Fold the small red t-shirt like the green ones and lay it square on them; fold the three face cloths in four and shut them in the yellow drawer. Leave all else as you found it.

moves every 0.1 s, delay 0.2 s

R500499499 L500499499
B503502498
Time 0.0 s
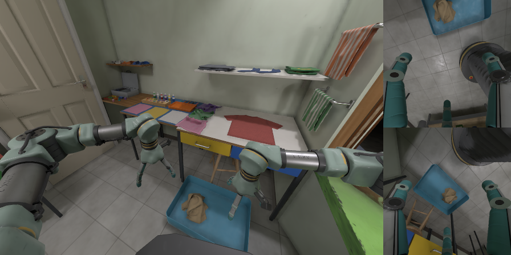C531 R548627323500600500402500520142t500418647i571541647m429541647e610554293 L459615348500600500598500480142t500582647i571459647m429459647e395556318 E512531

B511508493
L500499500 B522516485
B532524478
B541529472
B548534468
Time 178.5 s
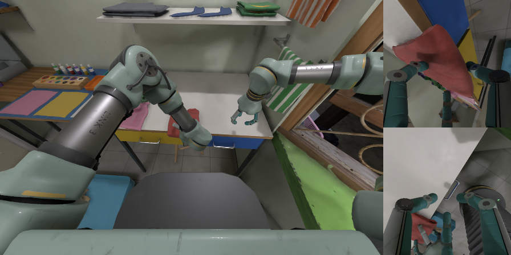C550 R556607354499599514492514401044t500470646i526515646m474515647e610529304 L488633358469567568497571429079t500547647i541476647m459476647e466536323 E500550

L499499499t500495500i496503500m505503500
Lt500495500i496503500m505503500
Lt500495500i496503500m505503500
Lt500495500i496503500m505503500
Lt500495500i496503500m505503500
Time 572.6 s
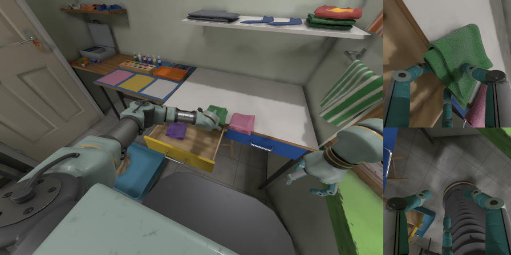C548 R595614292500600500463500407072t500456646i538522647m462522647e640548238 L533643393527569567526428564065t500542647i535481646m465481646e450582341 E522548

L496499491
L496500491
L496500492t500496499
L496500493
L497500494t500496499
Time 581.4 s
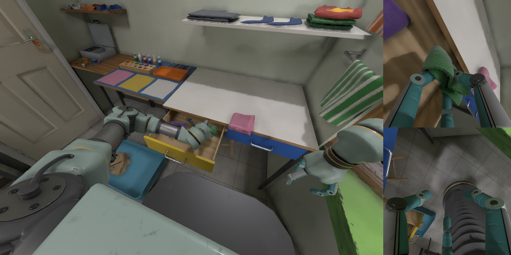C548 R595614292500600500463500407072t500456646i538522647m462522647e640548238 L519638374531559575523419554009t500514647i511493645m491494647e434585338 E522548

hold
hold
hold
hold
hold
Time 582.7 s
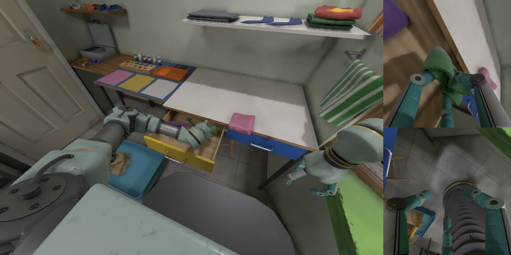C548 R595614292500600500463500407072t500456646i538522647m462522647e640548238 L520639374531559575523419554009t500514647i511493645m491494647e434586338 E522548

L505511508501500500500
L505510510502500499500
L505508511
L506507512
L506505513
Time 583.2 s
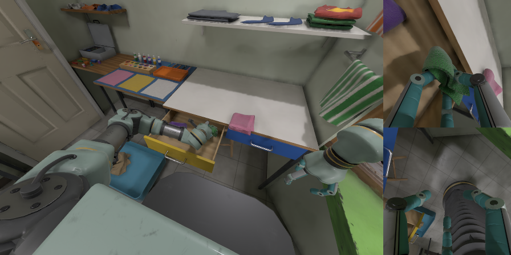C548 R595614292500600500463500407072t500456646i538522647m462522647e640548238 L522644378531557576522418553009t500514647i511493645m491494647e437588337 E522548

L506505513501500500500
L505505513
L504508510e511500501
L503510507
L501512503500500500500
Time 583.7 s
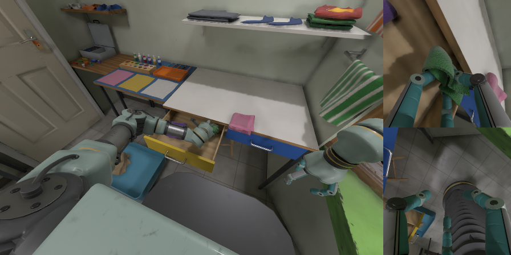C548 R595614292500600500463500407072t500456646i538522647m462522647e640548238 L525648384531556576522417552009t500514647i511493645m491494647e441589337 E522548

L500513500499500500500
L497512495498500501500
L495509492496500501500
L493506488496500502500
L492505487495500502500
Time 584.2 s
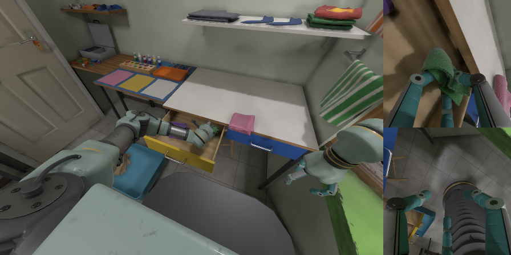C548 R595614292500600500463500407072t500456646i538522647m462522647e640548238 L526654386531557576522418553009t500514647i511493645m491494647e443591337 E522548

L492504485495500502500
L492504486495500502500
L492503486495500502500
L492502485494500503500
L492501485494500503500
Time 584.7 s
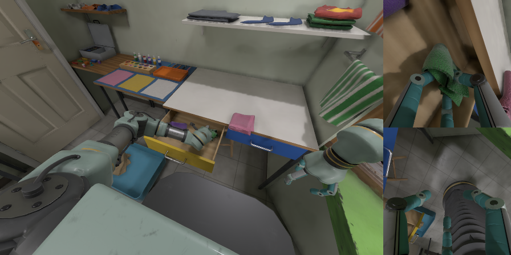C548 R595614292500600500463500407072t500456646i538522647m462522647e640548238 L523657380529564571524423559009t500514647i511493645m491494647e441591337 E522548

L492500485494500503500
L492500487494500502500
L493499488495500502500
L495499492496499501500
L497499493
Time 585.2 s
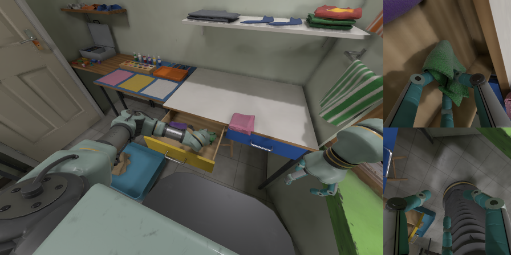C548 R595614292500600500463500407072t500456646i538522647m462522647e640548238 L519658374527571565528430566008t500513647i511493645m491494647e439589337 E522548

L498499496
L498499498499500501500
hold
hold
L500499499
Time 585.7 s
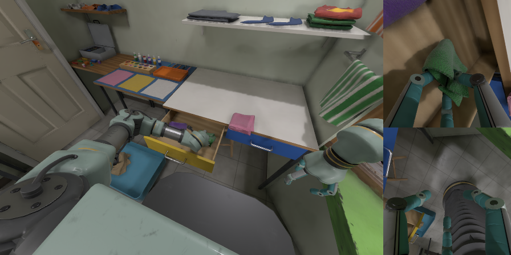C548 R595614292500600500463500407072t500456646i538522647m462522647e640548238 L518659371525574562528433569008t500513647i511493645m491494647e438589337 E522548

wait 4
L499500500
L499502501499500500500
L500504502
L500506503498500501500
L501506503497500501500
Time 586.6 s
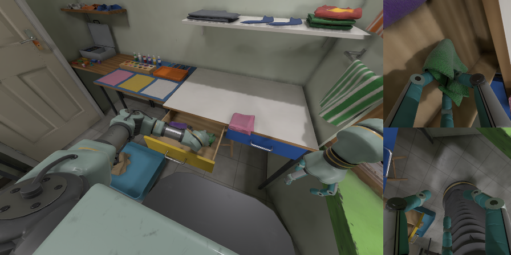C548 R595614292500600500463500407072t500456646i538522647m462522647e640548238 L518659371525575562528434569008t500513647i511493645m491494647e438589337 E522548

L500506504497500501500
L501506503497500501500
L500506504497500501500
L501505503
L500505503498500501500
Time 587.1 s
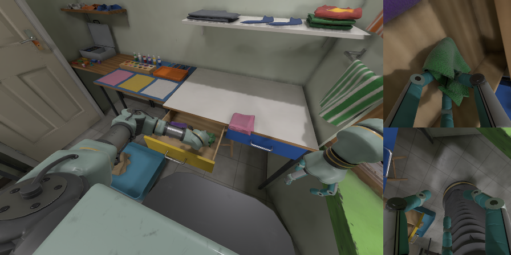C548 R595614292500600500463500407072t500456646i538522647m462522647e640548238 L518663373524577559529437572008t500513646i511493645m491494647e440589337 E522548

L500503502
L500502501
L499500501499500500500
hold
hold
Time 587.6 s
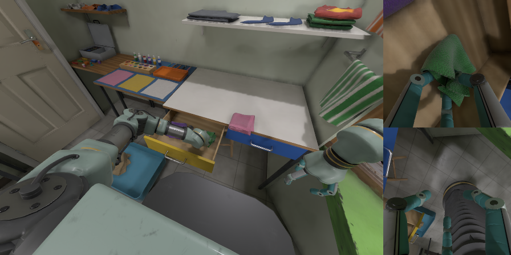C548 R595614292500600500463500407072t500456646i538522647m462522647e640548238 L519665375523579556530439573008t500513646i511493645m491494647e442589338 E522548

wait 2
Lt500481489i480513486m524515482
Lt500493495i490507493m512508490
L500498499t500515500i512494501m488494499
Lt500528501i527485502m472485500
Lt500527500i530484501m468482500
Lt500524499i524487500m475486500
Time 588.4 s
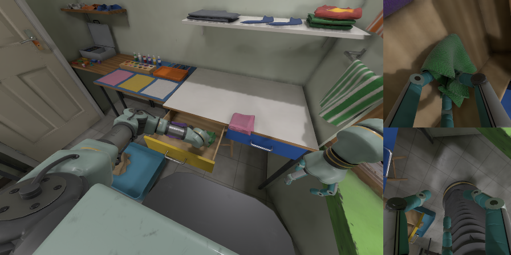C548 R595614292500600500463500407072t500456646i538522647m462522647e640548238 L519665375523580556530440574013t500516646i512492645m490493646e442588338 E522548

Lt500511499i510495499m488494499
Lt500504500m497499500
hold
L499498499
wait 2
L499498499
L499497499
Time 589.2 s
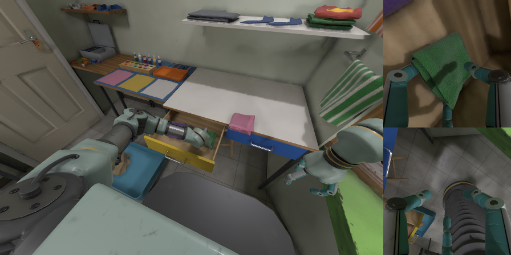C548 R595614292500600500463500407072t500456646i538522647m462522647e640548238 L519665374523580556530440574076t500546646i540477646m460477647e442588338 E522548

hold
hold
L499498499
L499497499
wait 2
L499498500
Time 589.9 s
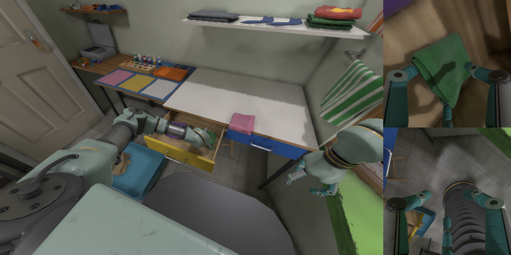C548 R595614292500600500463500407072t500456646i538522647m462522647e640548238 L519664374523580556530440574076t500546646i540477646m460477647e441588338 E522548

hold
L499497499
hold
L499497499
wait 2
L499498499
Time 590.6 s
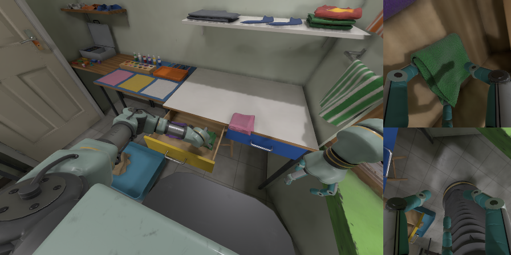C548 R595614292500600500463500407072t500456646i538522647m462522647e640548238 L519664374523580556530440574076t500546646i540477646m460477647e441588338 E522548

L499497499
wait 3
L499498496499500501500
L498498494497500501500
L497499490495500502500
L495500488493500503500
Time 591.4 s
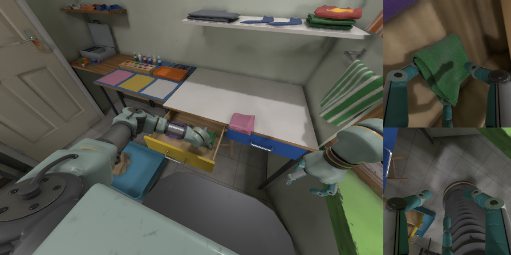C548 R595614292500600500463500407072t500456646i538522647m462522647e640548238 L518663374522580556530440574076t500546646i540477646m460477647e441587338 E522548

L495500487492500503500
L494499488492500503500
L494499488491500504500
L494500488491500504500
L495500488490500504500
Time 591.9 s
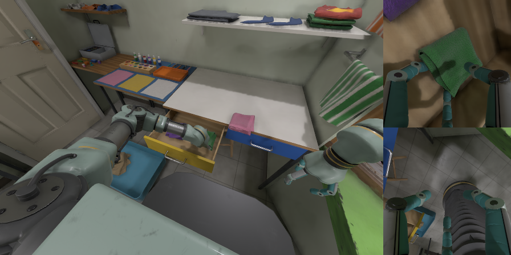C548 R595614292500600500463500407072t500456646i538522647m462522647e640548238 L517664369519586547533449580076t500546646i540477646m460477647e441585339 E522548

L495500488490500504500e506490504
L496499489490500504500
L496499490491500504500
L496495492
L496492494
